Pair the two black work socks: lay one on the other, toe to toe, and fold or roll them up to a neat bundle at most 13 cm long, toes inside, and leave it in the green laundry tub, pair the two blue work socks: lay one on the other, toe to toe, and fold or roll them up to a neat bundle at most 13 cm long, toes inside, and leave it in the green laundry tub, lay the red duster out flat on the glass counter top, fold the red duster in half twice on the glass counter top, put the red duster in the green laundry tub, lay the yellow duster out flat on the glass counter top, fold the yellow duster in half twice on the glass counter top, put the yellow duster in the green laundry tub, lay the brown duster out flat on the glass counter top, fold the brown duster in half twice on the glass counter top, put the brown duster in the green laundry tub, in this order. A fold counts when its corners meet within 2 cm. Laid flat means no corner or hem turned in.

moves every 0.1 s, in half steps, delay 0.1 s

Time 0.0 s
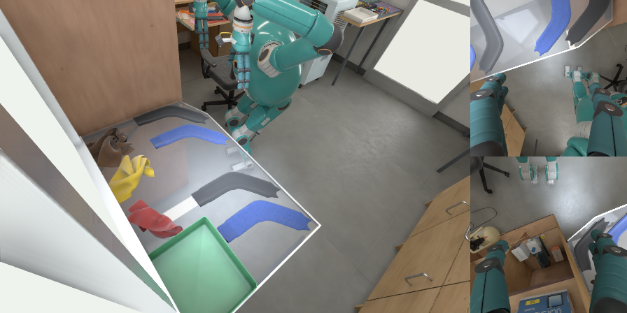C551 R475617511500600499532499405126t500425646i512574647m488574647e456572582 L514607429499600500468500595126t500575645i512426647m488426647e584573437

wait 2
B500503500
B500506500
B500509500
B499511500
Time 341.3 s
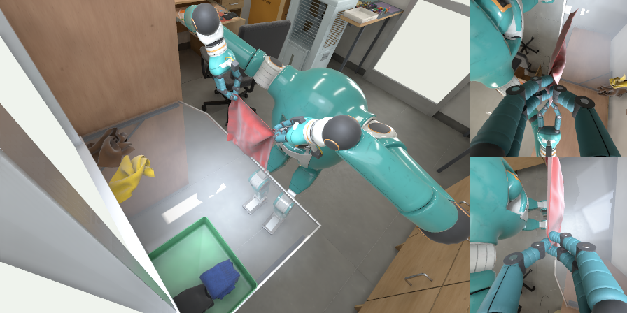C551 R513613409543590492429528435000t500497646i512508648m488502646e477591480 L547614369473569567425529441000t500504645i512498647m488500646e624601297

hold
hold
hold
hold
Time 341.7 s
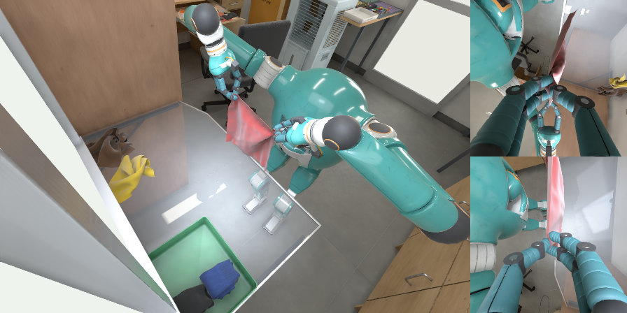C551 R513613409543590492429528435000t500497646i512508648m488502646e477591480 L547614369473569567425529441000t500504645i512498647m488500646e624601297

hold
hold
hold
hold
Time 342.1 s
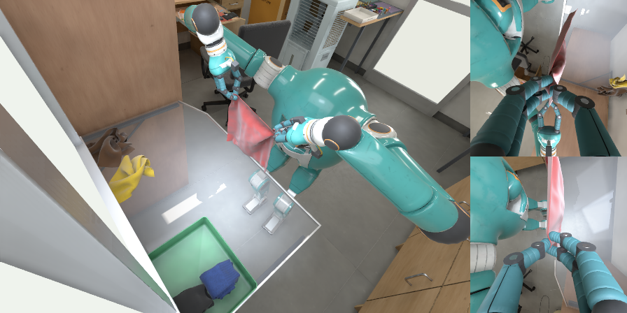C551 R513613409543590492429528435000t500497646i512508648m488502646e477591480 L547614369473569567425529441000t500504645i512498647m488500646e624601297

hold
hold
hold
hold
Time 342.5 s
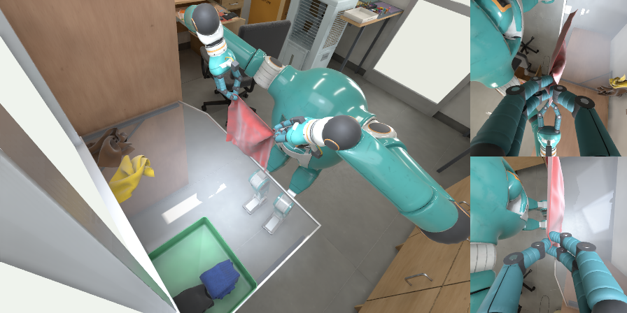C551 R513613409543590492429528435000t500497646i512508648m488502646e477591480 L547614369473569567425529441000t500504645i512498647m488500646e624601297

hold
hold
hold
hold
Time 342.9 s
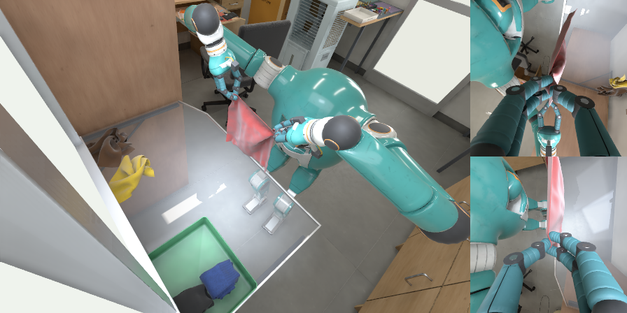C551 R513613409543590492429528435000t500497646i512508648m488502646e477591480 L547614369473569567425529441000t500504645i512498647m488500646e624601297

hold
hold
hold
hold
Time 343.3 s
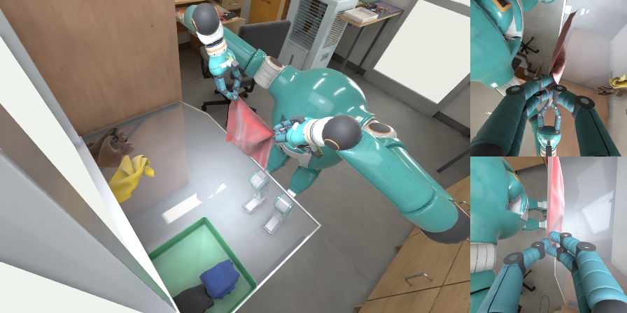C551 R513613409543590492429528435000t500497646i512508648m488502646e477591480 L547614369473569567425529441000t500504645i512498647m488500646e624601297

hold
hold
hold
hold
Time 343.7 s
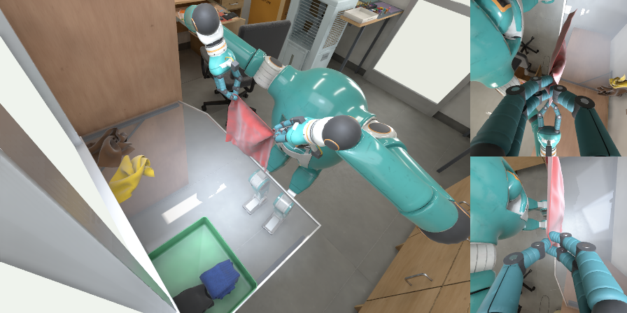C551 R513613409543590492429528435000t500497646i512508648m488502646e477591480 L547614369473569567425529441000t500504645i512498647m488500646e624601297

hold
hold
R500502503 L504502499499500499500
R511506511504498499500 L513506507500502492500
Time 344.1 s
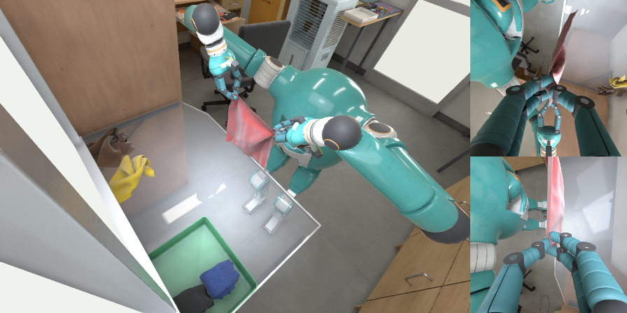C551 R513613409543590492429528435000t500497646i512508648m488502646e477591480 L547614369473569567425529441000t500504645i512498647m488500646e624601297

R523510520510498496500 L523510517500502483500
R527512524513498496500 L528512523500502480500e492486506
R528512525513498496500 L530512524500504480500
R530512524511496494500 L530512524501504479500
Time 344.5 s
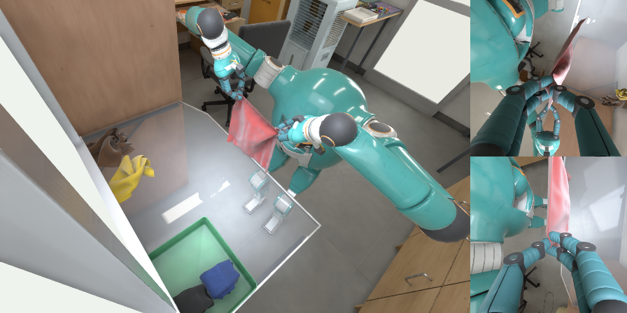C551 R518615413545589499431534436000t500497646i512508648m488502646e477591480 L551616373482571568428538442000t500504645i512498647m488500646e623600297

R530514524511496494500e503498506 L528512523500504477500
R526518523513498496500e503496506 L526516520500504477500
R523522520513498496500 L524522518500502480500
R518532515510498496500 L520532514499500484500
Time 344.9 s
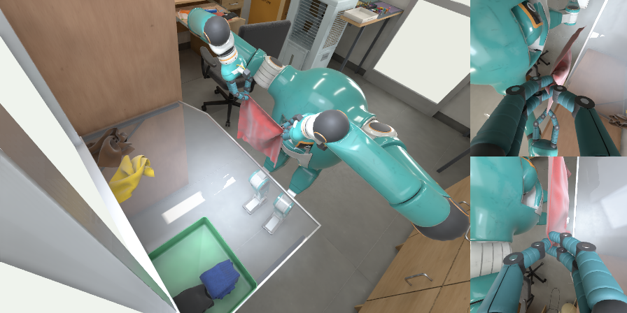C551 R524619418548587509434543438000t500497646i512508648m488502646e477591480 L558620379496572570434551444000t500504645i512498647m488500646e620599298

R514540511506498497500 L514540508499500487500
R509546508504498499500 L510546507499500490500
R504552507507498499500 L507550504497498492500
R503554506 L507554501497498492500
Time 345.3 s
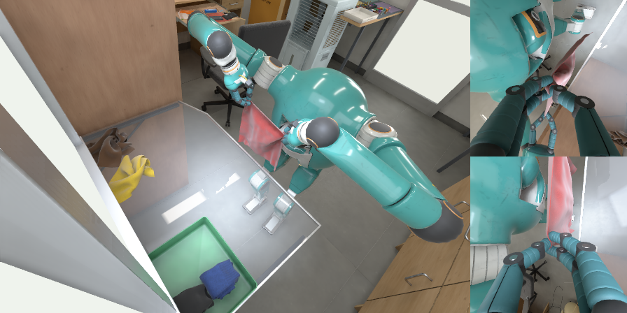C551 R527627419549586513435546439000t500497646i512508648m488502646e477593481 L560628381500572569439555443000t500504645i512498647m488500646e619602298

R503552503504498499500 L504552501499498490500
R499552501506498500500 L501550499499500490500
R494548497506498500500 L496548493497498492500
R486544492 L486542486496492493500
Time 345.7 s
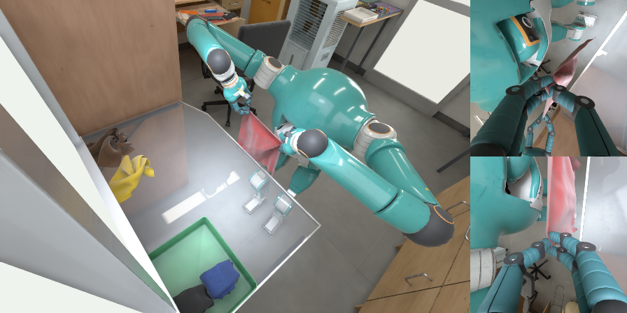C551 R527639419550585518436549441000t500497646i512508648m488502646e475597479 L560640381504572569444559442000t500504645i512498647m488500646e618607297

R476538485 L479538479496488490500
R469534477499500501500 L472534472496486490500
R465532473500500503500e494504483 L466532469494486492500
R462530473500500503500e494506483 L465530468494486492500
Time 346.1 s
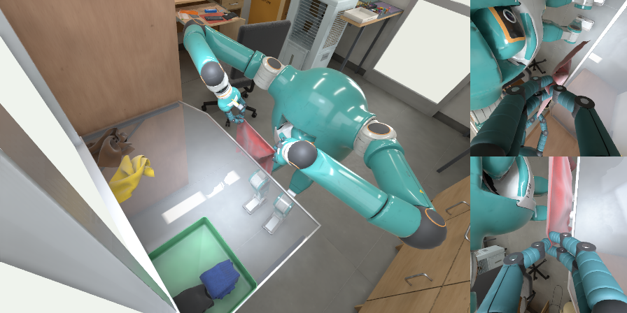C551 R521647415549585518436549441000t500497646i512508648m488502646e473599476 L554647376502573568454561435000t500503645i512498647m488500646e616610296

R462530473e493510482 L465528468494484492500
R462530473497500503500 L465528468496484490500
R462530470 L465530468496486490500
R462530470500500503500 L466530466494486492500
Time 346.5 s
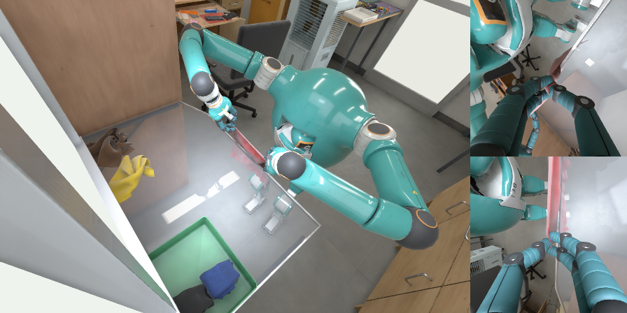C551 R514652409548586517436548440000t500497646i512508648m488502646e472601472 L547653370500575567465562430000t500503645i512498647m488500646e614611297

R460530472500500503500 L465528465494484492500
R460528472500500503500 L462528465496482490500
R460526472 L462526465496482490500e484498504
R459526470501500501500 L463524463496480490500
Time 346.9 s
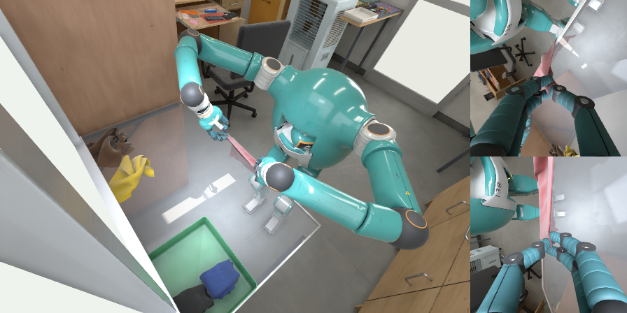C551 R506658402547586518435548440000t500497646i512508648m488502646e470604467 L539659364497576565478563425000t500503645i512498647m488500646e610613297

R456526470 L462524465496480490500
R456526470501500501500 L462524465496480490500
R456526470503500503500 L460524463497480489500
R459524470 L460524463497480489500
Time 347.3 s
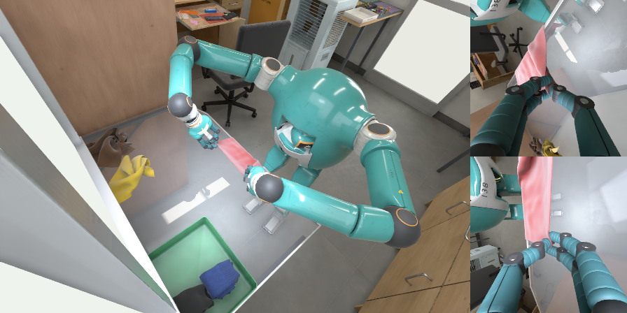C551 R497664395547586519435548441000t500497646i512508648m488502646e469608458 L529664356493577563496563422000t500503645i512498647m488500646e605614298

R459524470e500506466 L463524463496480490500
R460524472501498501500e501506465 L465524465494480489500
R460522472 L465522465494480489500
R465520476501500504500 L467518468497482492500
